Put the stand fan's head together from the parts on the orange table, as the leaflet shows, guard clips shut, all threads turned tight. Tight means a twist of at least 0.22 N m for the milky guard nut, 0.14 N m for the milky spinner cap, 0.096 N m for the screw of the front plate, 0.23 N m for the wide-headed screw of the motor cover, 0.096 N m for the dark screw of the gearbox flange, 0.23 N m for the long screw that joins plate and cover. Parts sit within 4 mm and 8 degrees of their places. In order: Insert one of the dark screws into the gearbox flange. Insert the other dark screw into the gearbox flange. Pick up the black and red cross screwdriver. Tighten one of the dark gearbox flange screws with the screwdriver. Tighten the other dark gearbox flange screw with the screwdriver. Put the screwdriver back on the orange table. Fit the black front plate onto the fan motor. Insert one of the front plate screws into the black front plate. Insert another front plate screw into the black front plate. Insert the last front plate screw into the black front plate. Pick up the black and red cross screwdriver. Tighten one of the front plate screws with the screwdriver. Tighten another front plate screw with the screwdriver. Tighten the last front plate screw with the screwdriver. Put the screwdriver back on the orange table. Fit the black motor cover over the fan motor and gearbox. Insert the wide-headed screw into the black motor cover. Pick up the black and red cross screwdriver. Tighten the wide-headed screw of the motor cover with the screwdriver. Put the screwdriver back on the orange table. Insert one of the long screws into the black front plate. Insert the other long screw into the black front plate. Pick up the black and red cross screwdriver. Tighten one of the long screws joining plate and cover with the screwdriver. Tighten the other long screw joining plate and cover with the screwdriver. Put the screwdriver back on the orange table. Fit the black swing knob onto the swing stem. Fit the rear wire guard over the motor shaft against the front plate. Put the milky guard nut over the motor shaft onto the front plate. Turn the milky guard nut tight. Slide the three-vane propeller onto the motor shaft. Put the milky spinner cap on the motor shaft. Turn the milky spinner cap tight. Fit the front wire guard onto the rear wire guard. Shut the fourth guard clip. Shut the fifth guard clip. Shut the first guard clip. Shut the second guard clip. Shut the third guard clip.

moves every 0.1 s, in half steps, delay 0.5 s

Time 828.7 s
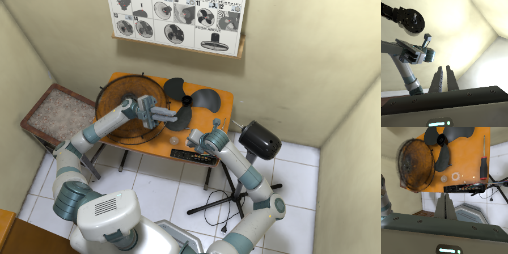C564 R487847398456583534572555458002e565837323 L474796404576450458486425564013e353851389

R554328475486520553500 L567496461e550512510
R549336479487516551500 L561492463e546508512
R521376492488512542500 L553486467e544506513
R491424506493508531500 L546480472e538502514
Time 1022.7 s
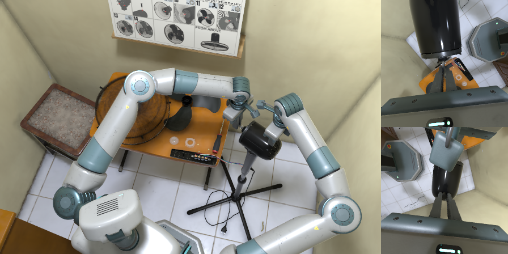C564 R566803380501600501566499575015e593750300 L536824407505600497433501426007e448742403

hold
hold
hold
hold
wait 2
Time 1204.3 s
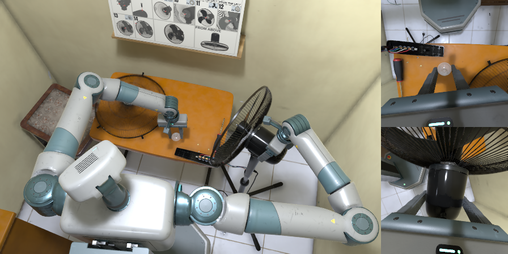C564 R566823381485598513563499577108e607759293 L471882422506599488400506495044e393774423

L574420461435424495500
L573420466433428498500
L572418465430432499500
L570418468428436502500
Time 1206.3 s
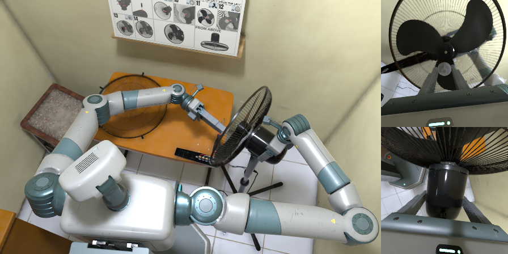C564 R566823381485598513563499577108e607759293 L525822399576504435494401487044e395801415

L521488523
L531484533
L536482537
L535484531
L532486520
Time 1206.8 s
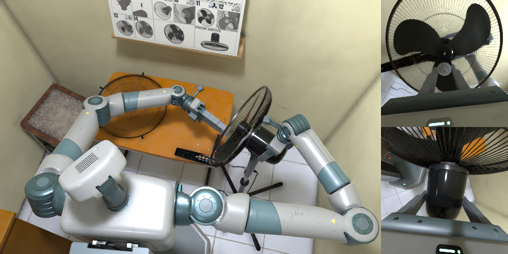C564 R566823381485598513563499577108e607759293 L525822399576502435494401489044e396802414

L521490508
hold
hold
hold
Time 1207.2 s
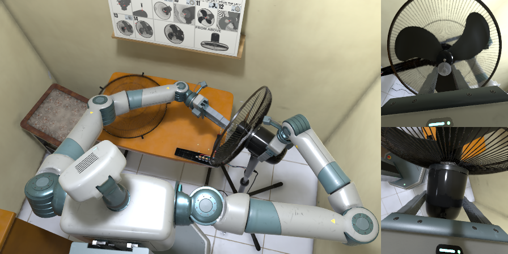C564 R566823381485598513563499577108e607759293 L530820404576502435494401489044e404799414

hold
L502498497
L503498495
hold
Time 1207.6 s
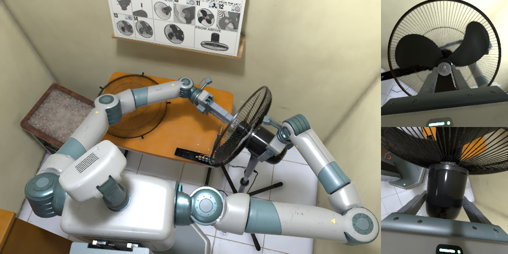C564 R566823381485598513563499577108e607759293 L534819406576503435494401489044e407798413

hold
hold
L500498496
hold
L500498496
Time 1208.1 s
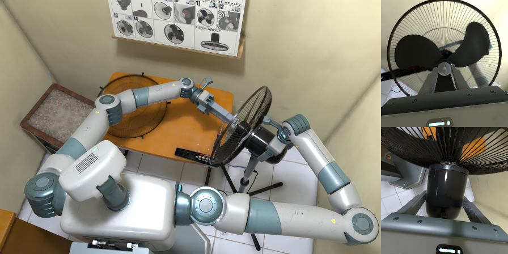C564 R566823381485598513563499577108e607759293 L535819406576503435494401489044e408798413

hold
hold
L499496494
L503496492
L504498490
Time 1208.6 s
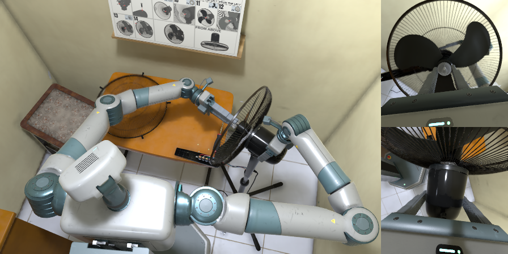C564 R566823381485598513563499577108e607759293 L535819406576503435494401489044e408798413

L505498492
L503498492
hold
hold
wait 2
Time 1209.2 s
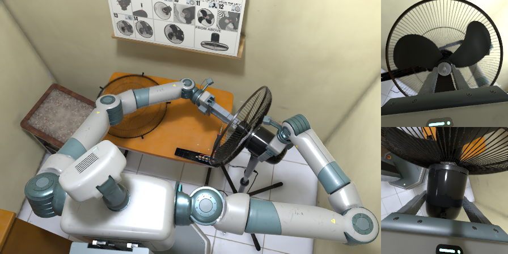C564 R566823381485598513563499577108e607759293 L536819405576503435494401489044e409798413

R497498498500500500520 L501498494
L503498492
hold
hold
hold
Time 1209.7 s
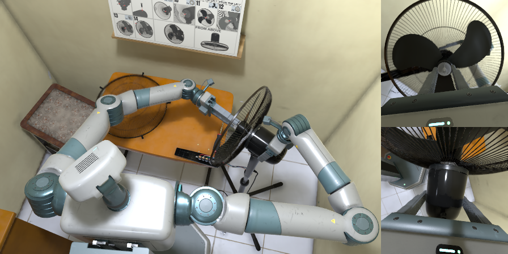C564 R566823381485598513563499577108e607759293 L536819405576502435494401489044e409798413

hold
hold
hold
hold
R500498496
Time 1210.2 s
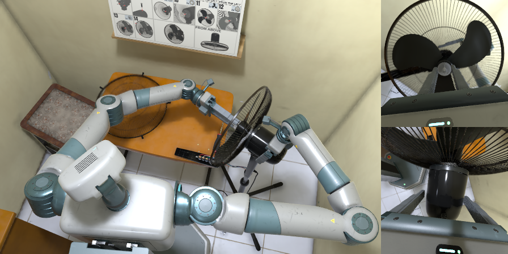C564 R565823381485598512563500577128e607759293 L536819405576502436494401489044e409798413

hold
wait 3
R504456493
R510416487
R514382485
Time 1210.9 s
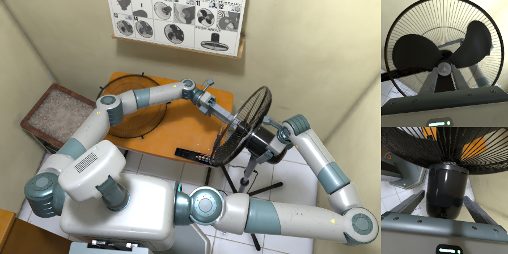C564 R566823381485598513563500577128e607759293 L536819405576502436494401489044e409798413

R511368483501500498484
R499364490
R487362499499500494470
R470364510499500490500
R456366517499502487476
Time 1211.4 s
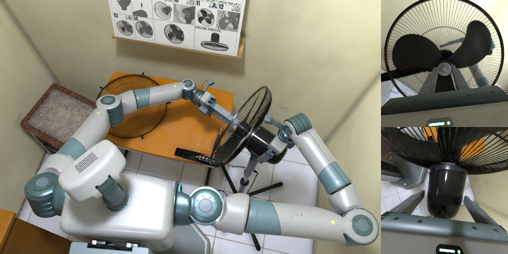C564 R567816380485598513563499577128e606759292 L536819405576502436494401489044e409798413

R445370524500502486500
R434378530500502486477e491432631
R422392538501502484500e484422636
R409408544501502484479e469410644
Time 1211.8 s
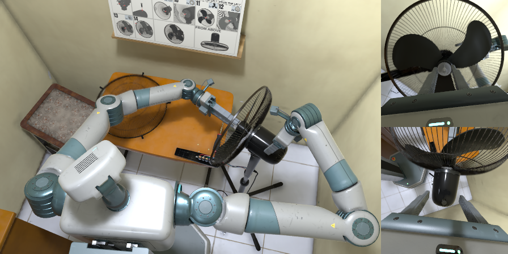C564 R567795379487598513563498577089e607756298 L536819405577503436494401489044e409798413

R396426553500502481500e459406649
R387444557500502481486e446408650
R383464559500504481500e434396636
R386484558500504481495e427392617
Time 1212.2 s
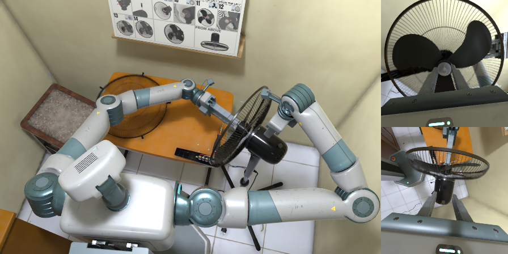C564 R558775383494599513564493577042e607747317 L536819405576503436494401489044e409798413

R402518547502504482500e433416595
R423552532501502484500e446452579
R451580521501502487500
R476592516
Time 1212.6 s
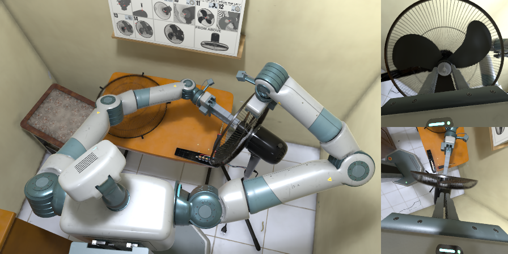C564 R543764392505599513564487576003e600731340 L536819405576503436494401489044e409798413

R494598513
R505596510499500497500
R513590506495502492500
R522580499486504484500e488526535 L503498492
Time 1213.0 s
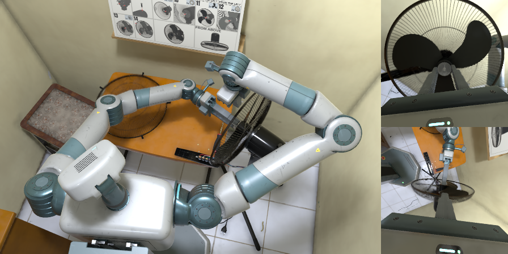C564 R528767400515598512564481575000e590721354 L536819405577503436494401489044e409798413

R524562492478508472500e469500554
R528542485470510465500e449472563
R521522485477508469500e454468551
hold
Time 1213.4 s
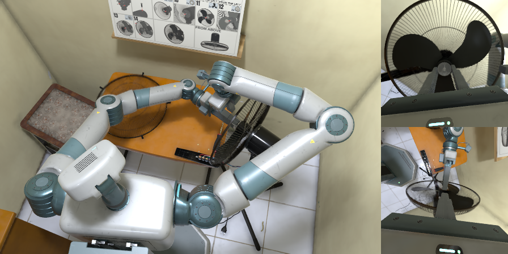C564 R527782402518598512564479574000e590727358 L536819405576503436494401489044e409798413

hold
hold
hold
hold
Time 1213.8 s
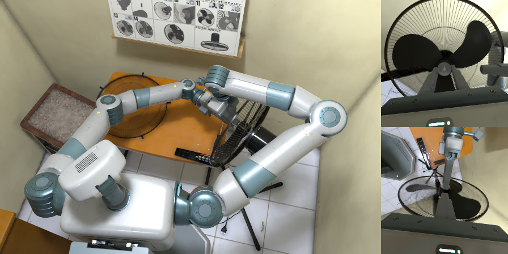C564 R531793402532595499564479574000e585725366 L536819405576503436494401489044e409798413

hold
hold
R509502489e505494489
R518504483e512488477
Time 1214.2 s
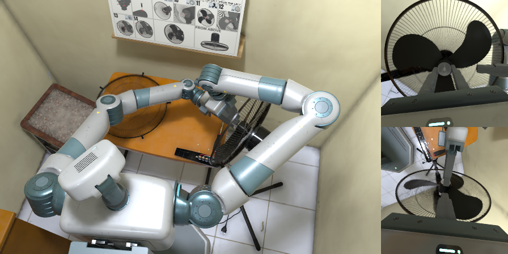C564 R532793401537593495563478574000e583724368 L536819405576503436494401489044e409798413

R518504483e512488477
R510502487e506492487
hold
hold
hold
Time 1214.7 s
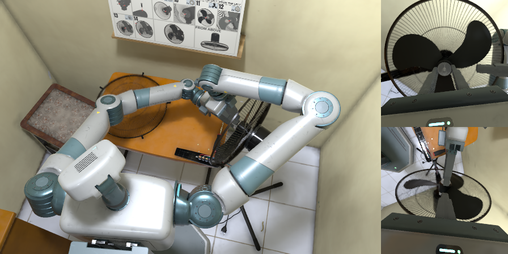C564 R533794400538593495563478574000e584723366 L536819405576503436494401489044e409798413

hold
L503498492534502472500
L503498492569502442500
L503498492596502418500
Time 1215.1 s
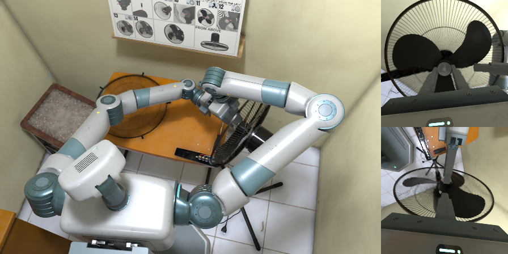C564 R535794399537593495563478574000e585722364 L536819405576503436494401489044e409798413

L503498492608504410500
L503498492612504407500
L503498492613504406500
L503498492614504404500
L503498492614504404500
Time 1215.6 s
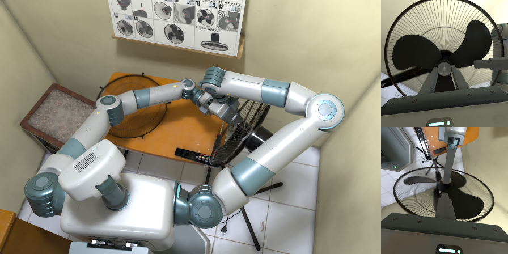C564 R535794399537593495563478574000e585722364 L536819405576503436477407469044e409801412

L503498492614504404500
L503498492616504405500
L503498492616504405500
L501498491616504405500
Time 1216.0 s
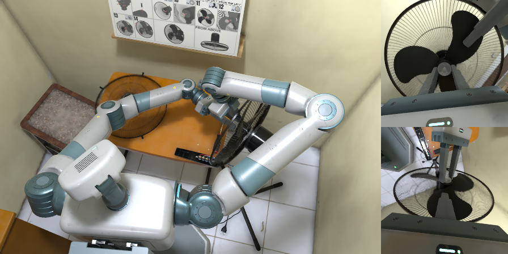C564 R535794399537593495563478574000e585722364 L537819405577503436442460429044e410806409

L501498491614504404500
L501498491614504404500
L503498492616504405500
L501498494616504405500
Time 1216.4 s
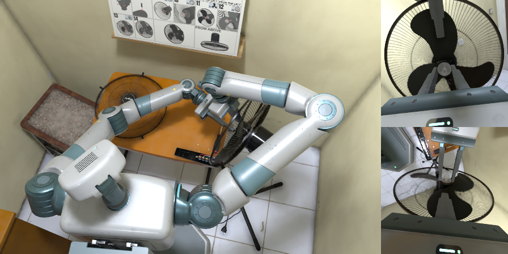C564 R535794399537593495563478574000e585722364 L537819405577503436440539430044e411811405

L501498494616504405500
L501498494614504404500
L501498494614504404500
L501498494615504402500
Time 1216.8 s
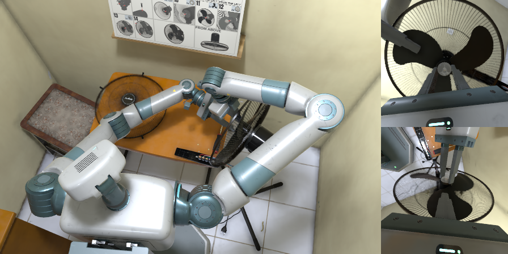C564 R535794399537593495563478574000e585722364 L537819405577503436475593474044e413815402

L501500494615504402500
L501500494616504405500
L501500494616504405500
L500500493616504405500
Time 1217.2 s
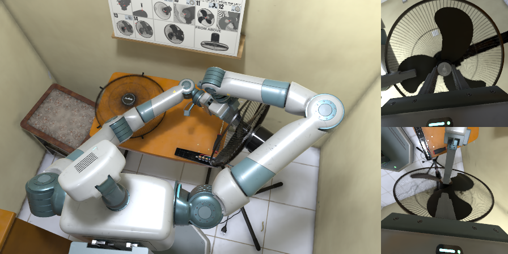C564 R535794399537593495563478574000e585722364 L537819405577503436525591534044e415818399

L501500494616504405500
L501500494616504405500
L501500494616504405500
L501500494614502404500
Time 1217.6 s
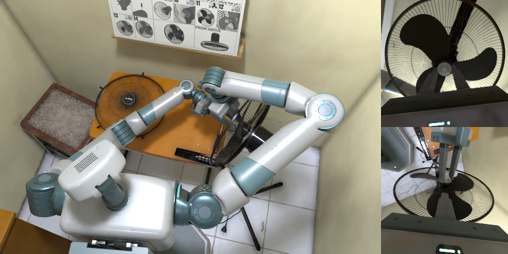C564 R535794399537593495563478574000e585722364 L537819405577502436560533573044e417821396

L501500494614502404500
L501500494608502410500
L501500494582502433500
hold
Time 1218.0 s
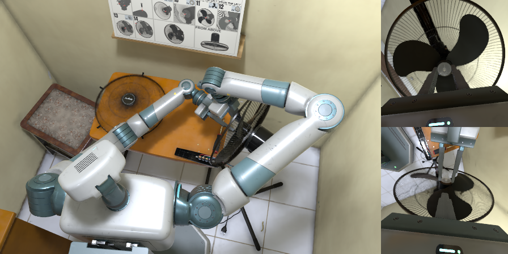C564 R535794399537593495563478574000e585722364 L537819404576502436558454567044e419822394

hold
hold
hold
hold
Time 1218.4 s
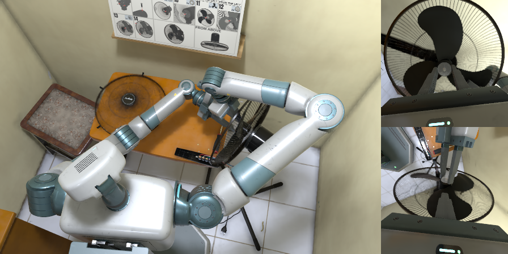C564 R535794399537593495563478574000e585722364 L537819404577502436521405523044e421824392

L500498496501500498510
hold
hold
hold
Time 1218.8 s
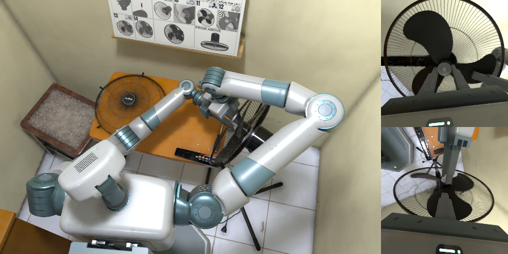C564 R535794399537593495563478574000e585722364 L537819404576502436511401510044e421824392

hold
hold
L498498496468498529500
L498498496433498557500e500494504
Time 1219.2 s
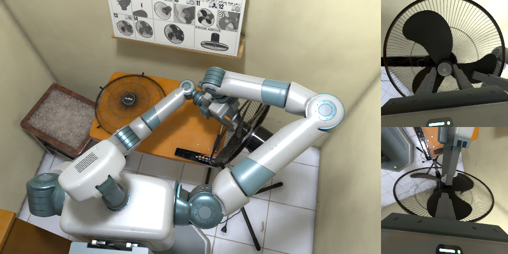C564 R535794399537593495563478574000e585722364 L537819404576502436510401509054e421824391

L497498498405498580500
L498498499393498589500
L498498499389496591500
L498496499388496593500
L497498498388496593500
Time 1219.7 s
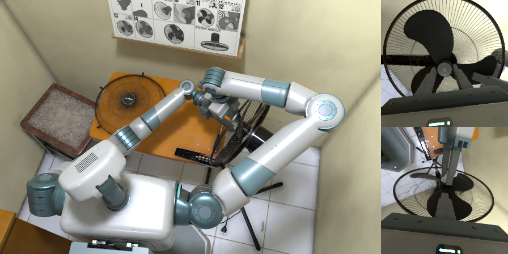C564 R535794399537593495563478574000e585722364 L537819404577502436521405522054e421824392

L497496498388496593500
L497498498388496593500
L498498499388496593500
L498498499388496593500
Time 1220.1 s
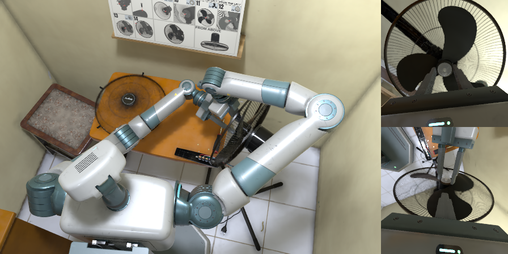C564 R535794399537593495563478574000e585721364 L537819404577502436557452567054e419823393

L498498499385496593500
L497498498385498593500
L497498498388496593500
L497498498388498593500
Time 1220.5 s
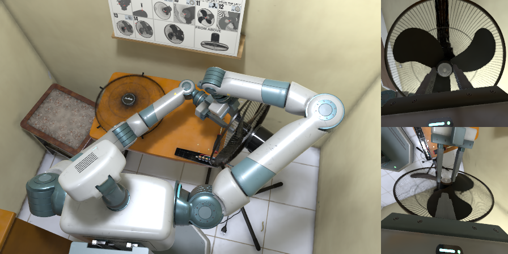C564 R535794399537593495563478574000e585721364 L537819404577503436561529574054e417821396

L497498498388496593500
L497496498388496593500
L497498498388496593500
L497498498387498594500
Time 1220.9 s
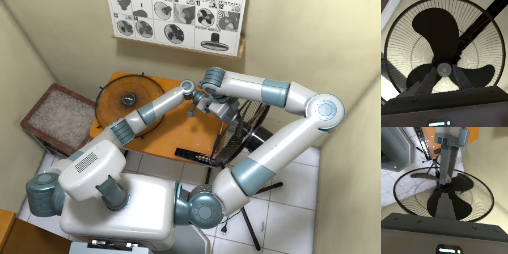C564 R535794399537593495563478574000e585721364 L537819404577502436528589536054e415819399

L497498498387498594500e498478518
L498498499388498593500
L498498496388496593500
L498496496388496593500
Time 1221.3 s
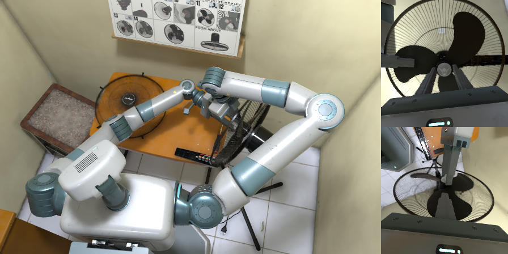C564 R535794399537593495563478574000e585721364 L537819404577502436478595477054e413816402

L497496498388496593500
L497496498388498593500
L497498498388498593500
L497498498388498593500
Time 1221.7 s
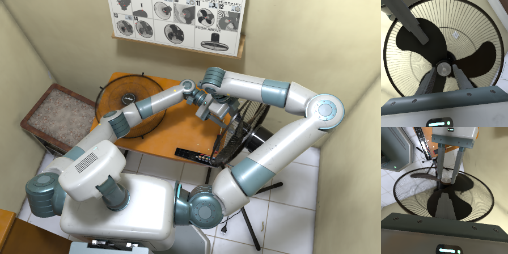C564 R535794399537593495563478574000e585722364 L537819404576502436441544432054e412812405

L497498498387498594500
L498498499387498594500
L497498498393498589500
L497496498422498564500
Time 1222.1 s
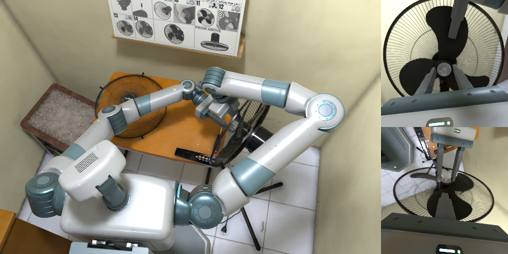C564 R535794399537593495563478574000e585722364 L537819404577502436440467427054e410808408

L497496498455498538500
hold
hold
hold
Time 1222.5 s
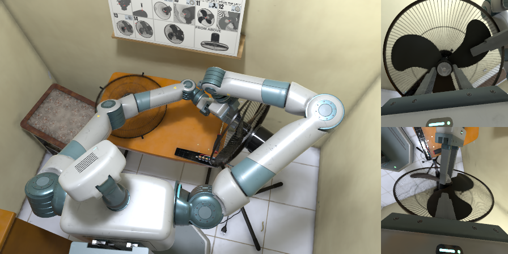C564 R535794399537593495563478574000e585722364 L537819404576502435474409467054e410802411

hold
L498498499501500498497
hold
L499498497500500500497
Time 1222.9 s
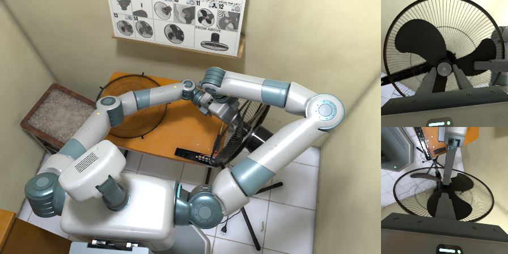C564 R535794399537593495563478574000e585722364 L537819404577502436490402485054e409800412

hold
L498498496500500500497
hold
L497498498500500500497
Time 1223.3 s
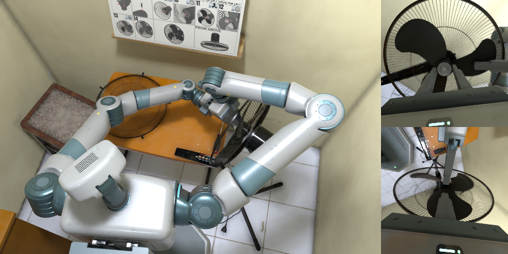C564 R535794399537593495563478574000e585722364 L537819404577502436490402485051e409800412

hold
L497498498500500500497
hold
L497498498500500500497
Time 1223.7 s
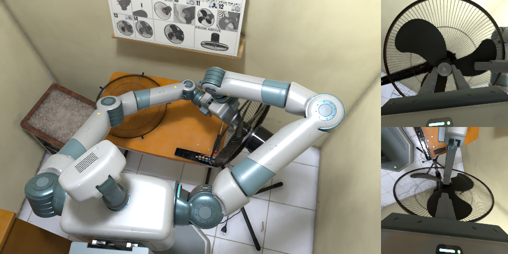C564 R535794399537593495563478574000e585722364 L537819404577502436490402485045e409800412

hold
hold
L497498498534502472500
L497498498568502444500
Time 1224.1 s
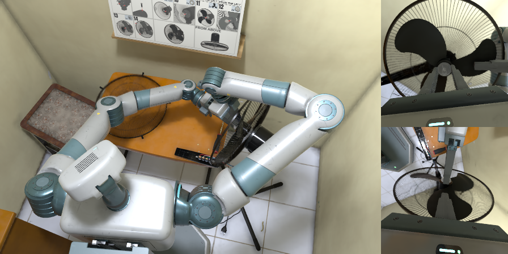C564 R535794399537593495563478574000e585722364 L537819404577502436490402485041e409800412

L497498498596502421497
L497498498607502411500
L497498498611504409500
L498498499612504407500
L498498499612504407500
L497496498610504406500
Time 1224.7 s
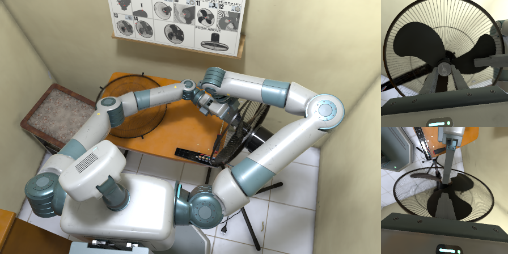C564 R535794399537593495563478574000e585722364 L537819404576502436474409466041e409802411

L497496498610504406500
L498496496610504406500
L498496496611504405500
L498496496611504405500
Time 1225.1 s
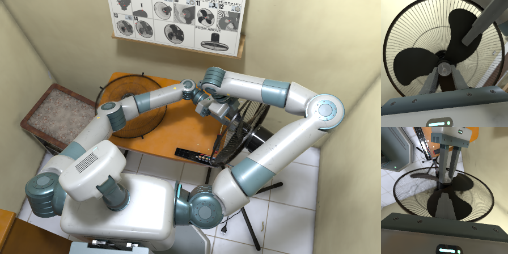C564 R535794399537593495563478574000e585722364 L537819404576503436440465428041e410807408

L498498496611504405500
L498498496612504407500
L498498496612504407500
L497498498612504407500
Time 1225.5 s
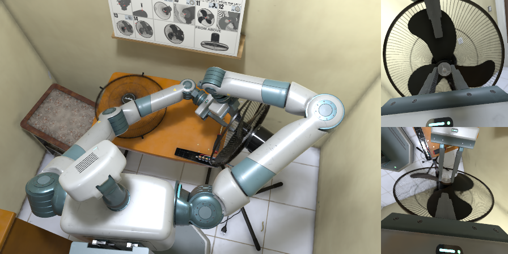C564 R535794399537593495563478574000e585722364 L537819404577503436441542431041e411812405

L497498498610504406500
L497498498610504406500
L497498498610504406500
L498498496611504405500
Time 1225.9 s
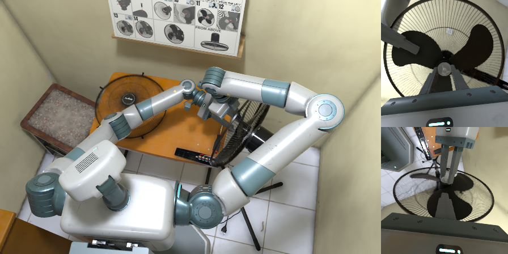C564 R535794399537593495563478574000e585722364 L537819404577503436476594476041e413816402

L498498496611504405500
L498498496610504406500
L498500496612504407500
L498500496612504407500
